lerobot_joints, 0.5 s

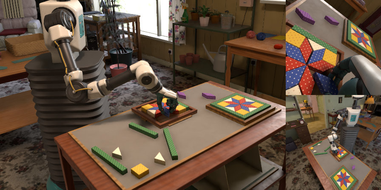R joints 16 27 101 42 -79 -20, 508 -320 58, 0 0 -100, 89 46 0, 23, tips 16 28 124, 24 69 126, 6 63 124, -11 43 56, -22 42 51. Torso joints 321. Base. Camera 486 -1479 656, -7 91 -41, 100 5 -5
{"j1.pos": 16.5, "j2.pos": 27.1, "j3.pos": 101.4, "j4.pos": 41.6, "j5.pos": -78.8, "j6.pos": -20.2, "grip.pos": 24, "thumb_x.pos": 15.6, "thumb_y.pos": 28.1, "thumb_z.pos": 124.1, "index_x.pos": 24.1, "index_y.pos": 68.7, "index_z.pos": 125.5, "middle_x.pos": 6.4, "middle_y.pos": 63.4, "middle_z.pos": 124.3, "ring_x.pos": -10.5, "ring_y.pos": 42.5, "ring_z.pos": 56.0, "little_x.pos": -21.9, "little_y.pos": 41.6, "little_z.pos": 51.0, "t1.pos": 321.2, "forward.pos": 0.0, "left.pos": 0.0, "turn_left.pos": 0.0}

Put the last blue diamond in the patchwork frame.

{"j1.pos": 15.6, "j2.pos": 26.1, "j3.pos": 99.8, "j4.pos": 40.9, "j5.pos": -76.9, "j6.pos": -21.6, "grip.pos": 9, "thumb_x.pos": 17.5, "thumb_y.pos": 38.3, "thumb_z.pos": 121.8, "index_x.pos": 22.9, "index_y.pos": 60.1, "index_z.pos": 123.5, "middle_x.pos": 6.4, "middle_y.pos": 62.5, "middle_z.pos": 123.0, "ring_x.pos": -10.8, "ring_y.pos": 42.8, "ring_z.pos": 55.6, "little_x.pos": -21.4, "little_y.pos": 41.6, "little_z.pos": 51.0, "t1.pos": 321.2, "forward.pos": -0.1, "left.pos": -0.1, "turn_left.pos": 0.0}
